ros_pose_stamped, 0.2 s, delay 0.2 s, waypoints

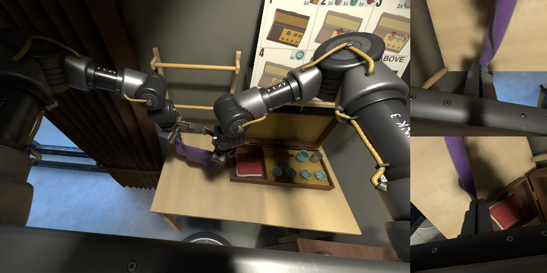R 458 -24 221, 27 8 -96, 91 -34 23, 2. L 526 155 222, 21 -9 -97, -91 35 -23, 2. Base. Head 5 52. Camera 126 6 758, 62 5 -78, 8 -100 0
right_pose: {position: {x: 0.4583, y: -0.0238, z: 0.2212}, orientation: {x: 0.807, y: 0.573, z: 0.133, w: 0.046}}
right_gripper: {position: 0.0020}
left_pose: {position: {x: 0.5256, y: 0.1545, z: 0.2215}, orientation: {x: -0.562, y: 0.819, z: -0.096, w: 0.060}}
left_gripper: {position: 0.0023}
base: {forward: 0.0000, left: 0.0000, turn_left: 0.000}
head: {pan: 0.079, tilt: 0.899}

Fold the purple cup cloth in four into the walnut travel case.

right_pose: {position: {x: 0.4483, y: -0.0384, z: 0.1771}, orientation: {x: 0.821, y: 0.557, z: 0.119, w: 0.045}}
right_gripper: {position: 0.0036}
left_pose: {position: {x: 0.5290, y: 0.1349, z: 0.1779}, orientation: {x: -0.560, y: 0.821, z: -0.096, w: 0.059}}
left_gripper: {position: 0.0051}
base: {forward: -0.0002, left: 0.0000, turn_left: 0.000}
head: {pan: 0.065, tilt: 0.887}
